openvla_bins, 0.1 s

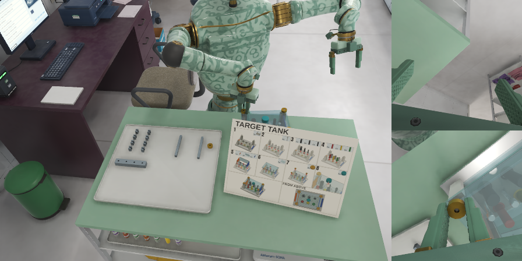R 211 -90 1355, 8 68 73, 89 28 -36, 22. L 638 -266 1310, 18 89 41, 96 -26 14, 110. Base. Camera 1056, -8 -68 -73

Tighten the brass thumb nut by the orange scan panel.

128 128 128 128 128 128 1 128 128 128 128 128 128 255 128 128 128
